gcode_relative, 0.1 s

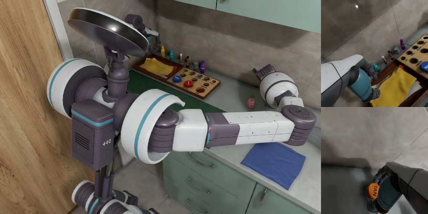R 865 -403 38, -1 0 -100, 78 -62 -1, 63, tips 21 17 153, 30 100 154, 5 100 154. L 817 419 166, 0 1 -100, -97 25 0, 31, tips 21 -32 153, 30 -84 155, 6 -84 154. Base. Camera -392 -560 1004, 59 46 -66, 58 -81 -5

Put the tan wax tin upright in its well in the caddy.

T1 G91 G1 X0.0 Y0.0 Z0.0 A0.0 B0.0 C0.0 S53.5
T1 M100 (thumb) 0.0 1.5 0.0
T1 M100 (index) 0.0 -1.5 0.0
T1 M100 (middle) 0.0 -2.0 0.0
T2 G91 G1 X0.0 Y0.0 Z0.0 A0.0 B0.0 C0.0 S30.9
